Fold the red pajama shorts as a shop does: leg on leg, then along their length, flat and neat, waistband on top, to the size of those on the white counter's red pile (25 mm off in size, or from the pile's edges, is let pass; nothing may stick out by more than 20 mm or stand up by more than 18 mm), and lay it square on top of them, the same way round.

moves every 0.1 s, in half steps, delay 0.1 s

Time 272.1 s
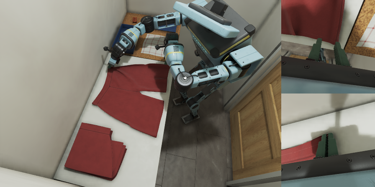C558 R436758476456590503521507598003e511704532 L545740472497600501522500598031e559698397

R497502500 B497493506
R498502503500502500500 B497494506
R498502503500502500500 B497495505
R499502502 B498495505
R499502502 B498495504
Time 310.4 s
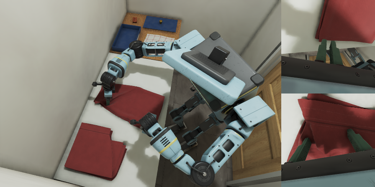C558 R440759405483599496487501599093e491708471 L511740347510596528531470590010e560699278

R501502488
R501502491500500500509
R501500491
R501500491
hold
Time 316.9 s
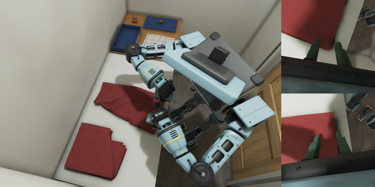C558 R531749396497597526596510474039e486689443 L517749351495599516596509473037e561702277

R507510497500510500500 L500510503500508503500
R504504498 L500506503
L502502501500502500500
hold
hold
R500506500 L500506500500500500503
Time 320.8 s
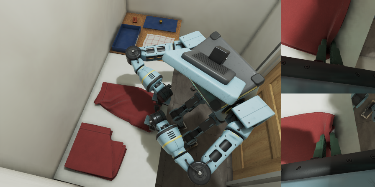C558 R528759397493596527594515470012e487694443 L514760353490598518594515469008e561708279

L497506500
R496506502500500500490
hold
hold
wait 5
R502502501 L501500498500498500500
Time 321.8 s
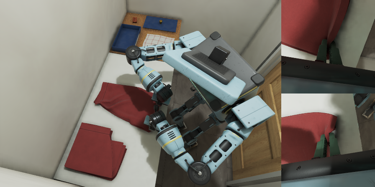C558 R527759397492596527594516470009e486694443 L513760354490598518594516470008e561708279

R504496501 L505494496
R507490500500496500500 L508486496499498502500
R507484497 L511480495499496502500
R508480496502496501500 L514478495500496500500
R508478499502496501500 L514478495500496500500
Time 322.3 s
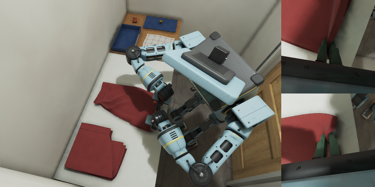C558 R528756396492596527595516472008e487692442 L516756353488598518595516472007e562706277

R508478499500496500500 L516478495500496500500
R508478496500496500500 L516478495500496500500
R508478496502496501500 L514478495500496500500
R507480497502496501500 L512480497500496500500
R506484499500496500500 L511484495500496500500
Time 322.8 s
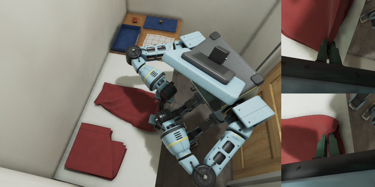C558 R530750396490596528596517476007e487689439 L520750351487598518596517476007e564704275

R504488498 L508488496
R503494500500498500500 L504492498
hold
R500500500 L500500500
hold
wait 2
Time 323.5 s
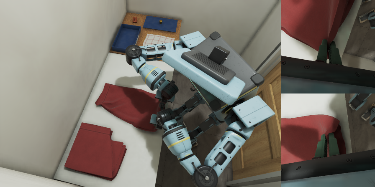C558 R531748395489596527596517478007e487688438 L521748351487598517596517477007e565703274

R498500499 L498500499 B499500500
R494500498 L494500498 B497500500
R491500496 L491500496 B495500500
R487500493 L489498495 B493500500
R485500494 L485498494 B491500500
R481500491 L480500493 B490501499
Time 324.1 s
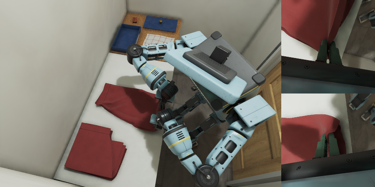C558 R531748395489596527596517478007e489688441 L520748351487598517596517477007e567703276

R479500492 L479500492 B488501499
R475500490e499492509 L478500489 B487500500
R475500490e499490504 L475498490500498503500 B486500500
R474500488 L473500490 B485500499
R472500487 L474500488500500500500 B485501499
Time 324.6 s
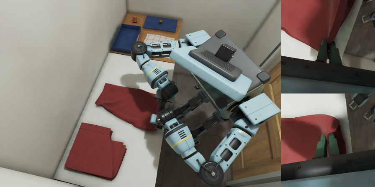C558 R531748396490596527596517477007e496687445 L520749351486597518596518478007e573703279

R471498489 L472498487e494488505 B485501500
R471500489 L471500486 B484500500
R472502487 L472500487 B484500499
R474502488 L473500490 B485501499
R474500488 L474500488 B485501500
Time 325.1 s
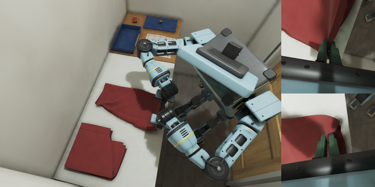C558 R531748396490596527596517477007e504686449 L520748351487598518596517477007e579701284

R474500488 L475500487 B486500500
R475500490 L475500490 B487500500
R479500492 L477498494 B488500499
R480500490 L481500491 B489500499
R483500493 L486500492 B491501500
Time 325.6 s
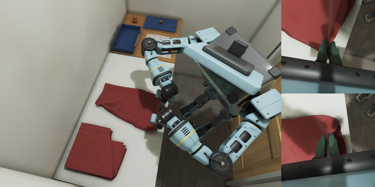C558 R531748396490596527596517477007e511686452 L521748351486598518596517477007e583701288

R486500495 L486500495 B493501500
R491500496 L489500495 B495500500
R492500497 L492500497 B496500500
L496500499
hold
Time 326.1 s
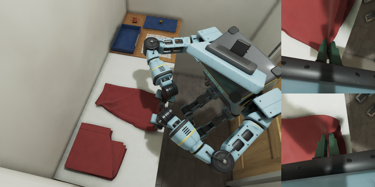C558 R531748396489596527596517477007e513686453 L521748351486598518596518477007e585701290

hold
hold
hold
R503500500 L503500500
R510500497 L510500497
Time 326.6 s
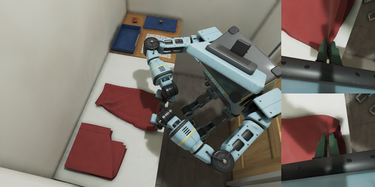C558 R531748396489596527596517477007e513686453 L521748351486597518596518477007e585701290

R521500495 L521500495
R527498493 L527498493
R530496492 L531496491
R533496492 L533496492
R536496491 L536496491
